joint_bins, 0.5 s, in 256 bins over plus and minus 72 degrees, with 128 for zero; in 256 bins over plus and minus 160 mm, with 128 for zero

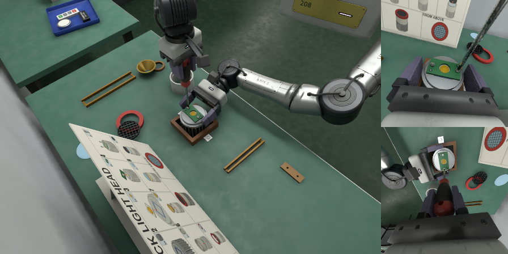R joints 117 40 -114 96 110 -83 154, 545 -221 1062, 0 0 -100, 97 -22 0, 32. L joints 66 -7 -98 83 -9 -82 -85, 547 -197 889, 95 -17 -26, -18 -98 0, 87. Torso joints 281. Base. Camera 940 120 1537, -43 -37 -82, -57 82 -7

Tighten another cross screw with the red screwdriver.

122 130 137 128 124 123 36 0 128 128 128 128 128 128 128 210 128 128 128 128
